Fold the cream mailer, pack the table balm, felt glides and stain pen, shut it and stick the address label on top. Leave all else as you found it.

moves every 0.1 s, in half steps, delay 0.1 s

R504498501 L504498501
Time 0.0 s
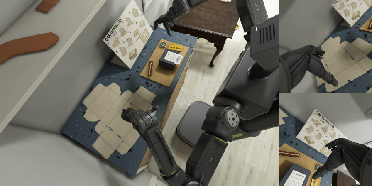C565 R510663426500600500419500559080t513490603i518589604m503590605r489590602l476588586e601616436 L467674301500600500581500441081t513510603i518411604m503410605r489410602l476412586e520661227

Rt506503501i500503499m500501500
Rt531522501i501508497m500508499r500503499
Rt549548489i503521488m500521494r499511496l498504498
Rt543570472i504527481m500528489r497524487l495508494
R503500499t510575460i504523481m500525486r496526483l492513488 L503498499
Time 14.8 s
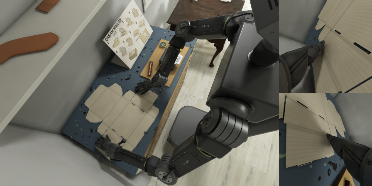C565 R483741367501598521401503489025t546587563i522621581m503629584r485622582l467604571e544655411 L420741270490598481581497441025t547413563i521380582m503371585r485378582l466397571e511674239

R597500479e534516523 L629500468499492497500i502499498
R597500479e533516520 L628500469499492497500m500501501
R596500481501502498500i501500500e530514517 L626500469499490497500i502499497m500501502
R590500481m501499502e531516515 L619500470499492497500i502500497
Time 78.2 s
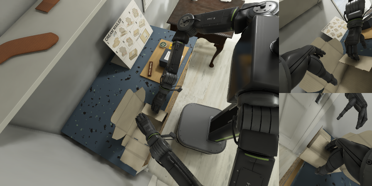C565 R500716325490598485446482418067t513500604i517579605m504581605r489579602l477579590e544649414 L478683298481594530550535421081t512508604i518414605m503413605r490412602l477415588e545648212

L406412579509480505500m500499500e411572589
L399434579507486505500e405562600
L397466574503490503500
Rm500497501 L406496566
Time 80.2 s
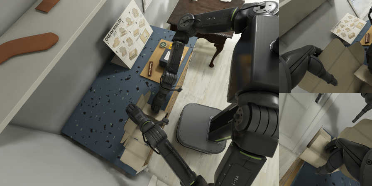C565 R500716325490598485446482418066t513500604i518579605m504578605r489579602l477579590e544649414 L471676306475591532557541429081t512509604i517411604m503412605r490412602l477416588e541655218

Ri499500501
Rm500501500
R502502501 Li501500500
R501506498
R497510497t500501500i500501500
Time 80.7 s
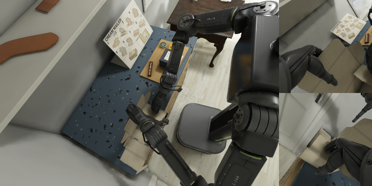C565 R499716325490598485446482418066t513500604i517579606m504578605r489579602l477579590e544649414 L471676306475591532557540429081t512509604i518413605m503412605r490412602l477415588e541655218

R494516494500498500500i500499500m500500499
R491522490m500499500r500499500l499500500
R489524490t500504500
R491526490503498499500t500513500i500495500m499497500r500497500l500499501 Li500498499
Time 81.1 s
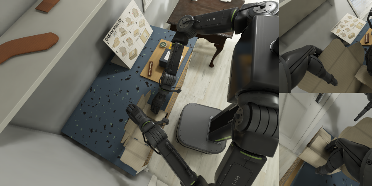C565 R498718324490598485447482417064t513501604i517578606m504576605r489579602l477578591e543649413 L471676306475591532557540429081t512509604i518413605m503412605r490412602l477415588e541655218

R493524491t501526498i500488500m500494500
R496522492t501528496i500485500m500491500r500496500l500498501
R498518495503500497500t500493500i500500499m500499501 L504498501i499497499
R499518497506500496500t499485501i500501499m499500501r500496500l500497501 L504498501l500498499
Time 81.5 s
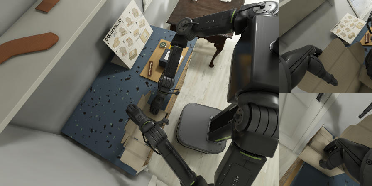C565 R497722322491599486447483417032t513524603i517568606m504570605r489574602l477576591e542650409 L471676306475591532557540429081t512509604i518414605m503412605r490412602l477415587e541655218

R499516497506500496500t499481501i500503499l500499500
R499516497508500494500t500496500i500498500m500496501r500495500l500497500 Li500499500l500498499
R500514500508500494500t500501500 Li500501500
R500512500511500493500t500504500i500496500m500499500r500498500l500498500
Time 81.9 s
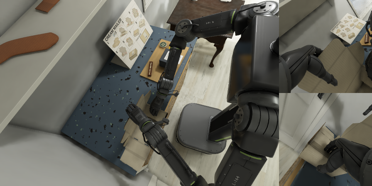C565 R496724322493599489447487416050t513508604i517570605m503571605r489570602l477573592e540650407 L471676306475591532557540429081t512509604i517411604m503412605r490412602l476413587e541655218

R502510501511500493500t500506500i500497500m500499499r500495500l500494500
R502510501511500493500t500507499i500497500m500499499e481480476
R502512501511502493500t500507499i500496500m500497499r500495500l500494500e482482474
R502514501511502493500t500506499i500495500m500497500r500499500l500496500e480482472
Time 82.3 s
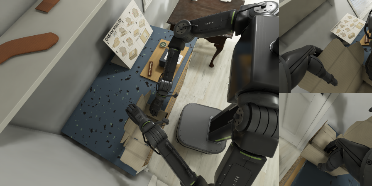C565 R496726322497600495447494416039t513516604i517567605m503569605r489566602l477566592e537647403 L471676306475591532557540429081t512509604i517412604m503412605r490412602l476413586e541655218

R500514500513500494500t500504500m500497500r500499500e484488473
R500514500513500492500t500504500i500496500m500497500r500499500l500497500e490494475
R500514500513500492500i500496500m500497500e492500474
R502514501512500491500t500503500i500496500m500497500l500497500e495504477
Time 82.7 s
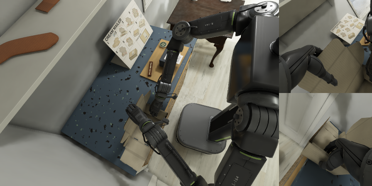C565 R496728321500600501446501416031t513521604i517563605m503565605r489565602l477563592e535646399 L471676306475591532557540429081t512509604i517412604m503412605r490412602l476413586e541655218

R503514503506498496500t500503500i500496500m500497500r500499500l500497500
R504512508500496500500r500499500
R502508511494494504500t501505499i500496500m500497500l500498500
R503506516489494507500t501507499i500495500m500497500r500498500l500498500
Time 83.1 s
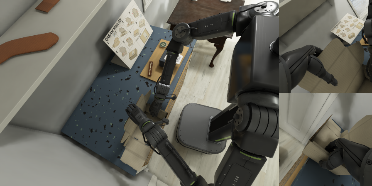C565 R496730322502600503447504415027t513522604i517561605m503563604r489564602l477560592e535646398 L471676306475591532557540429081t512509604i517412604m503412605r490412602l476413586e541655218

R503502516487494508500t500507498i500494499m500497500
R503500514484494509500t500507499i500493499m500497500l500498500
R504498512484496509500t500508498i500492498m500496499r500498499l500498500 Li501500500
R504498508484498509500t500508498i500491498m500495499r500498499
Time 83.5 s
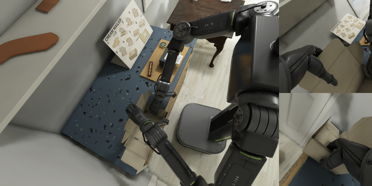C565 R496730324498600496450496413022t513526603i518559605m503561605r489562602l476558592e537647401 L471676306475591532557540429081t512509604i517412604m503412605r490412602l476413586e541655218

R504496506484498509500t500510497i499490498m500495499l501498500
R505496504486500510500t501511497r500499500
R505496504489500507500t501513496i499490498m500496499
Rt501515495i500490497m500496499r500499500
